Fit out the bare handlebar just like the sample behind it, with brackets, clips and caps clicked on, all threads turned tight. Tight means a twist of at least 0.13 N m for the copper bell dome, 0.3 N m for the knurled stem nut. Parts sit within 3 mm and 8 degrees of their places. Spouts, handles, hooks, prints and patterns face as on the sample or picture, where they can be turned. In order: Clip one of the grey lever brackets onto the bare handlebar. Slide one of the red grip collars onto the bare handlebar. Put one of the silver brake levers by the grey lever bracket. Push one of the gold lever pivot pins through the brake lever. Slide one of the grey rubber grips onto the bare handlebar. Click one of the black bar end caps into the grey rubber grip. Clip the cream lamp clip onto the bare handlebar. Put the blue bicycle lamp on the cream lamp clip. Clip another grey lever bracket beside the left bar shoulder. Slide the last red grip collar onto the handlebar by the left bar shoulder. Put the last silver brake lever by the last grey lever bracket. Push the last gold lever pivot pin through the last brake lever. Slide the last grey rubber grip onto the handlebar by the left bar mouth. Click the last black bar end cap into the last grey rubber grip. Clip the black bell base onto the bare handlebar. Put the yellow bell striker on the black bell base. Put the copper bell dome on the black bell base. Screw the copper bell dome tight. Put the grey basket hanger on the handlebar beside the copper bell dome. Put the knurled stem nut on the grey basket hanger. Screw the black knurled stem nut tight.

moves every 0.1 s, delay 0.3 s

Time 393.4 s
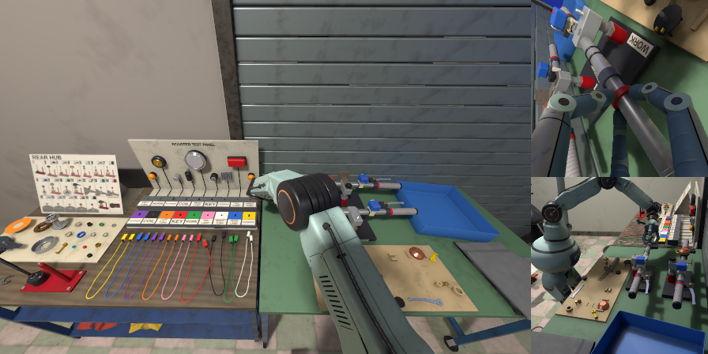C539 R544654381584554502446584498022t500486644i519510646m482511646e520568316

R516502500
R515502500
R513502500
hold
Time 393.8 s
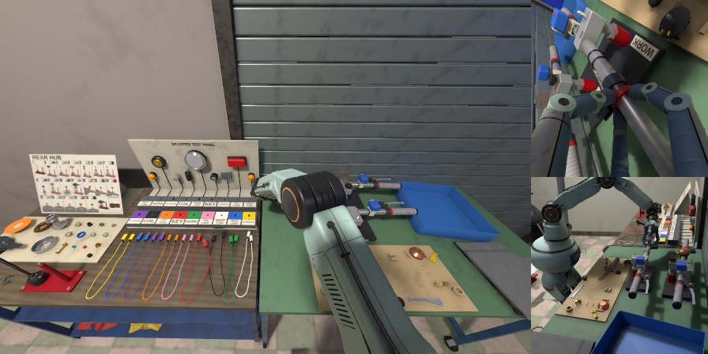C539 R548654381584554502446584498022t500486644i519510646m482511646e522567317

hold
R512502500
R514502500
R514502500
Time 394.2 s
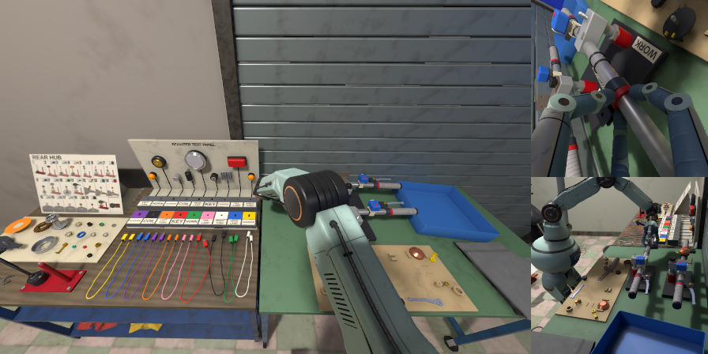C539 R550654381584554502446584498022t500486644i519510646m482511646e523566317

hold
hold
R515503500
R516503500
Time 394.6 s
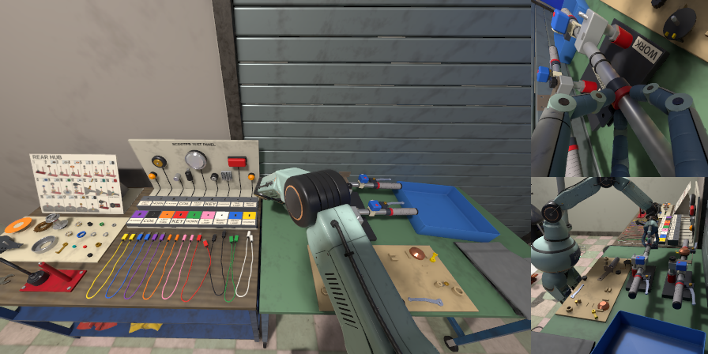C539 R550654381584554502446584498023t500485644i519512646m482512646e524566317

hold
hold
hold
hold
